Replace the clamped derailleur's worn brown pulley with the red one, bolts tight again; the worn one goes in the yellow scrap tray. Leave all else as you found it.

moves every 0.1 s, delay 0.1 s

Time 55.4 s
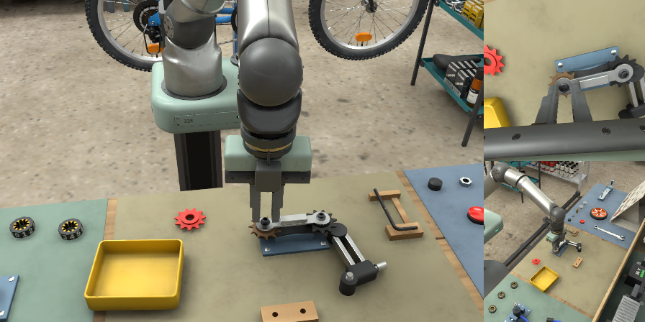C538 R507624375500600500597500476017e503541462

R501500500500558500500
R499500500500558500500
R500500500500558500500e516509502
R500500500500558500500
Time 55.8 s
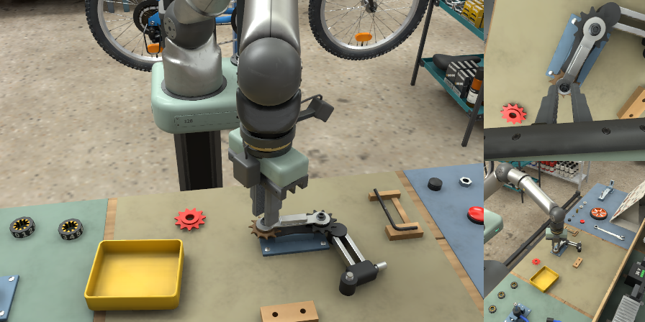C538 R507624375500600500543500409017e509544463

R500500500500557500500
R499501500500558500500
R501503500500558500500
R500504500500558500500e517513500
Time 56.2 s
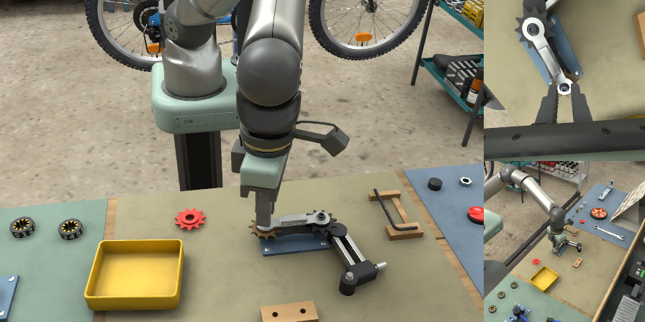C538 R507625375500600500457500410017e515548464

R500503500500558500500e517514500
R500503500500544500500
R500501500500521500500
hold
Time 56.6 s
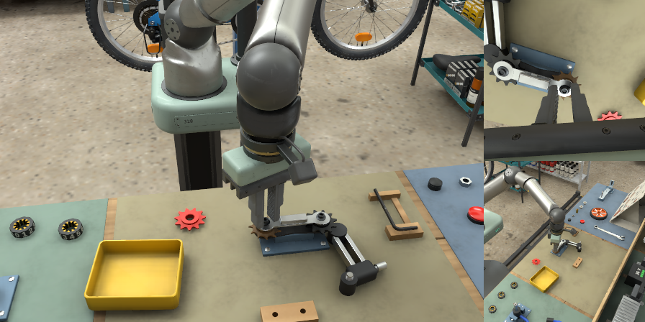C538 R507626375500600500412500453017e520552464

hold
hold
R500500500500500500484
hold
hold
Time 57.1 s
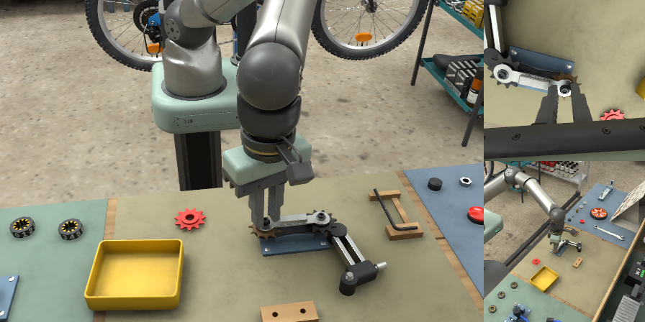C538 R507625375500600500412500453008e520552464

hold
R500500500500486500500
R500500500500463500500
R500500500500447500500
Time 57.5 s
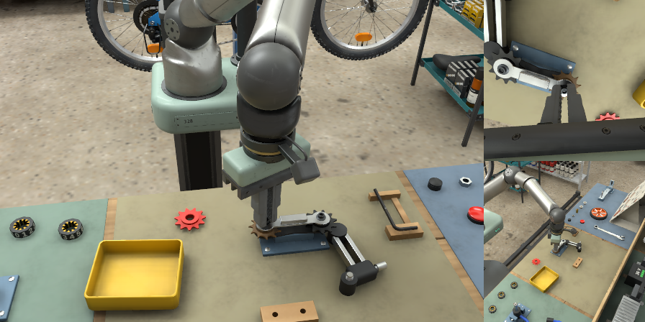C538 R507625375500600500427500431008e518551463

R500500500500443500500e488490499
R500500500500442500500
R500500500500442500500
R500500500501442500500
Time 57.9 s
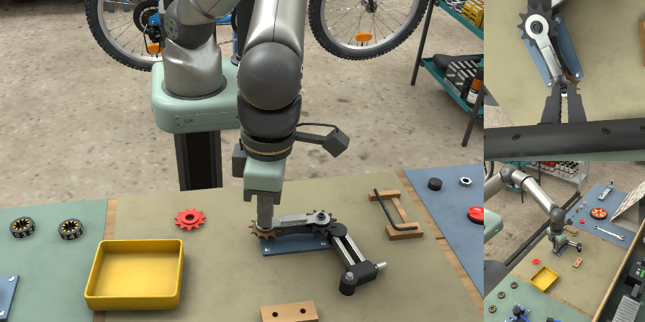C538 R507625375500600500507500400008e512546463

R500500500501442500500
R500500500500442499500e487493499
R500500500500442499500
R500500500500442500500
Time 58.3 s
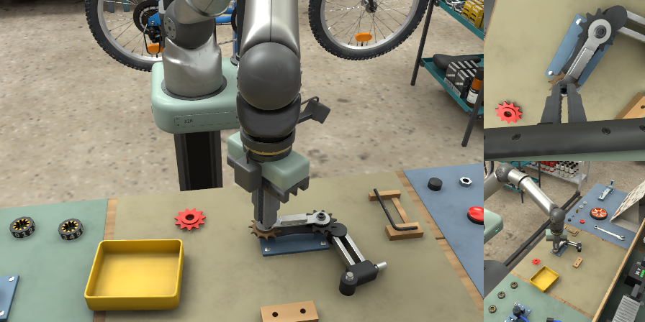C538 R507625375500600500582500443008e506543462

R500500500500442500500
R500500500500442500500
R500500500500442500500
R500500500500442500500
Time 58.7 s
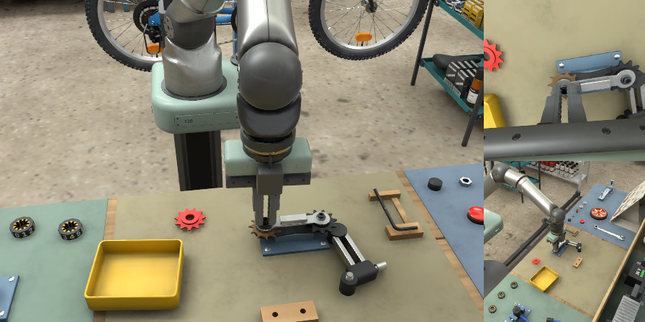C538 R507625375500600500596500528008e499540461

R500500500500442500500e489497498
R500500500500442500500
R500500500500442500500
R500500500500442500500
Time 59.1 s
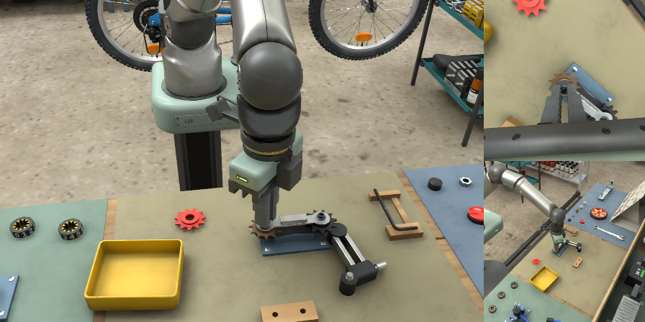C538 R507625375500600500538500592008e493539460

R500500500500443500500
R500500500500443500500
R500500500500442500500
R500500500500442500500e489499497
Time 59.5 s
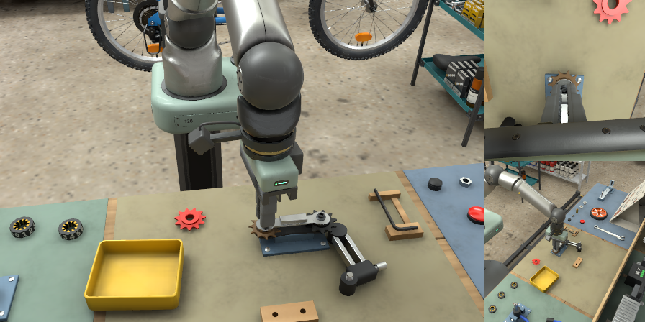C538 R507625375500600500453500588008e487538458

R500500500500442500500
R500500500500442500500
R500500500500442499500
R500500500500455500500
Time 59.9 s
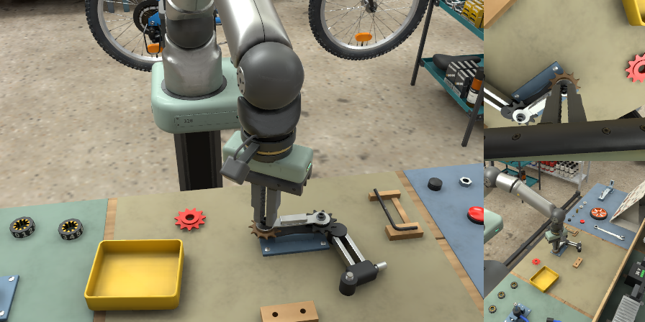C538 R507625375500600500402500519008e481538457

R500500500500479500500
hold
hold
R500500500500500500510
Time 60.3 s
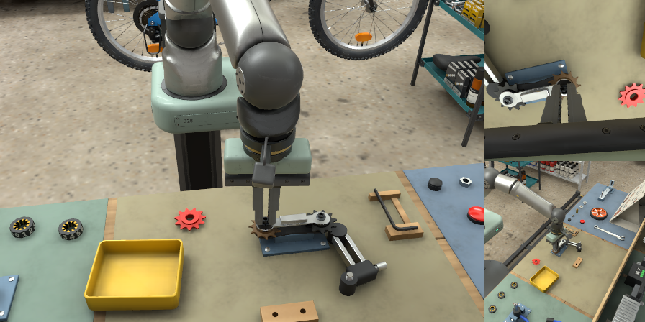C538 R507625375500600500400500500008e480538457

R500500500500500500508
hold
hold
hold
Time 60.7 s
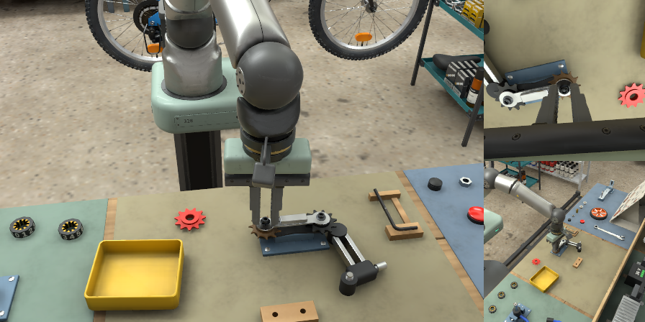C538 R507625375500600500400500500016e480538457

hold
R500496500
R500493500
R500494500499503502500
R500498500497507505500
R501498501495513509500
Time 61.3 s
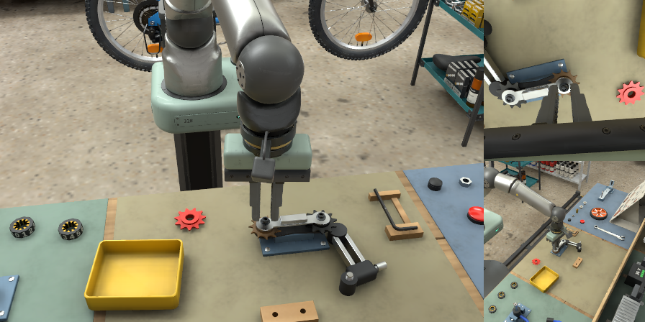C538 R507623375498600499400498503016e481537458

R501497501492519512505
R501496500488523514500
R501496500485526515500e533498516
R501496501482526515500
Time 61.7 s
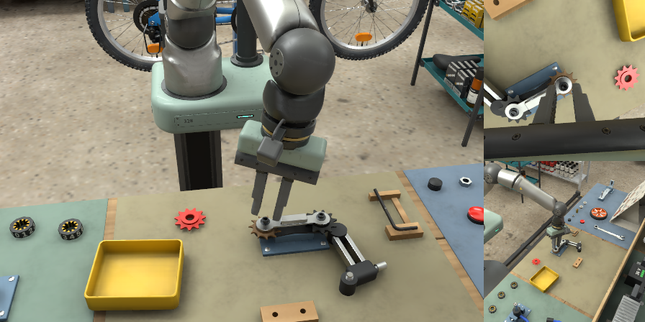C538 R508622375477597488408483535021e493536463

R502495501480526514500
R501495500478525513500
R501496500477524512500
R501497501478520510500
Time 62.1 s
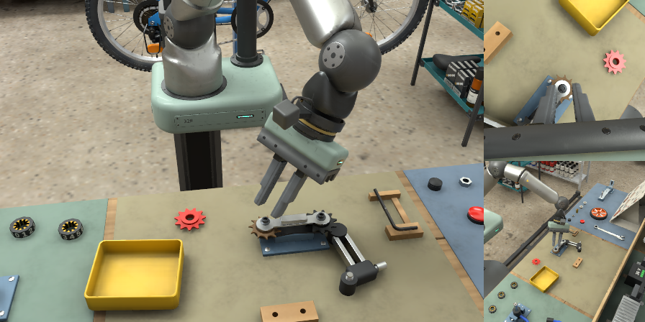C538 R508620375451583473433483572021e507538469

R501497501481516508500
R501497500485512506500
R500498500490507504500
R499499500495503502500
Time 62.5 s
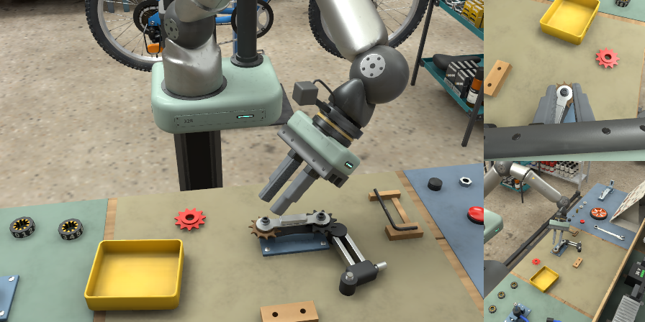C538 R509618376436569466452499588021e515541472

R500500500
hold
hold
R498503499
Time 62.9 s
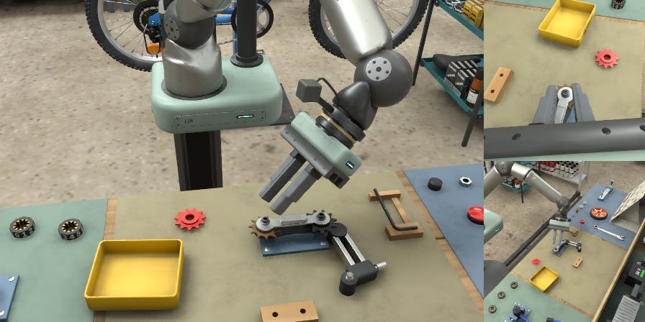C538 R509618376435567465453500588021e516541472

R495506498
R493509497
R494510497
R497509498
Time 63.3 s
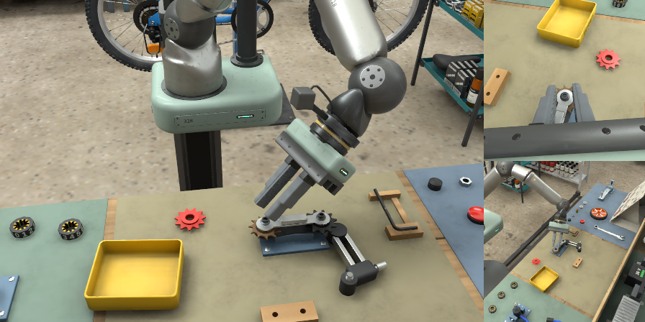C538 R506622375435567465453500588021e516542471

R499506499
hold
hold
R500500500500500500479
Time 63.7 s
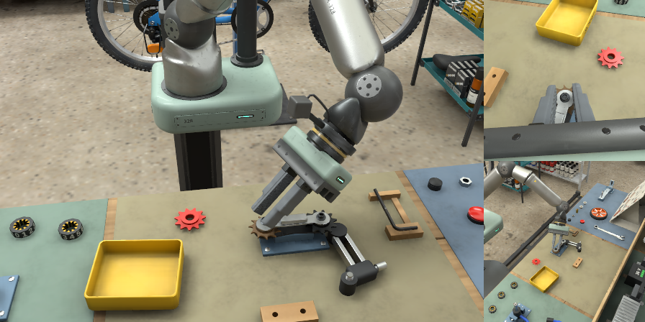C538 R506623374435567465453500588021e516543470

hold
hold
hold
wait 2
R500500500501496500500
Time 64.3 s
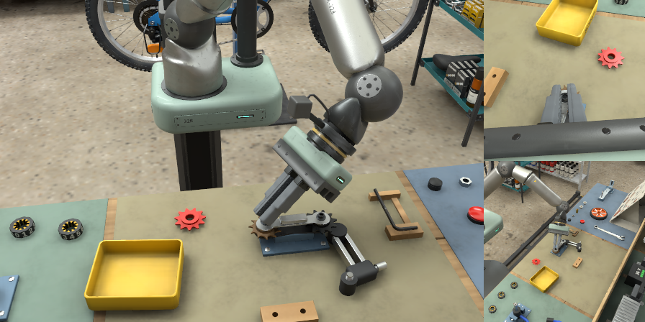C538 R506623374435567465453500588008e516543470

R500500500501492499500
R501500500500486499500
R501500500500482500500
R501500500500480500500
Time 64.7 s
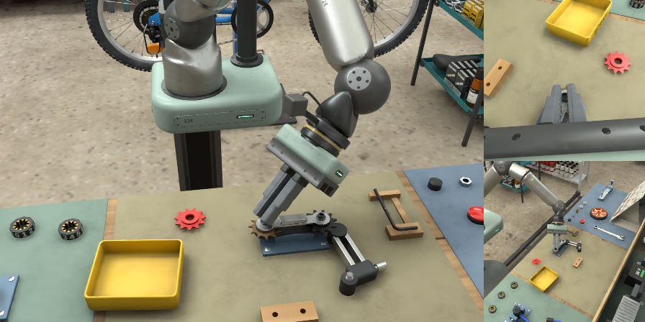C538 R506623374443568453436500577008e513537475

R501500499501479500500
R501500499501478500500
R501500500500478500500
R501500500500479500500
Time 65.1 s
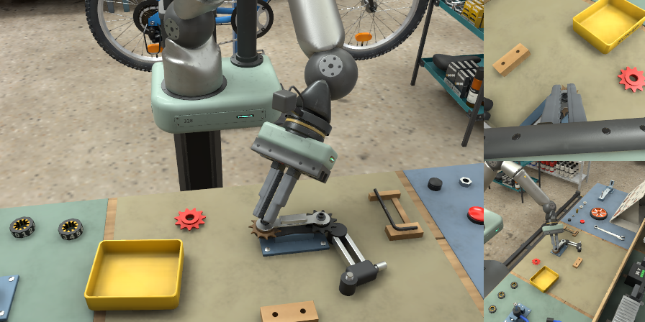C538 R506623374462567437414501551008e507531481

R501500500501479500500
R501500500501479501500
R501499500500480501500
R501500500500483500500e499497508
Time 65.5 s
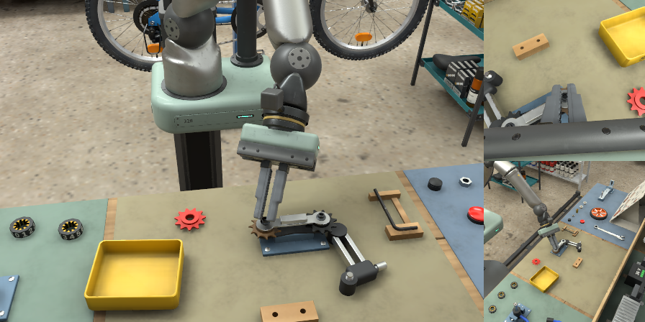C538 R507623373484568428402500521008e502527484

R501499500500487500500
R500501501501490501500e496498501
R500501501501490500500e475492493
R500501501500488500500
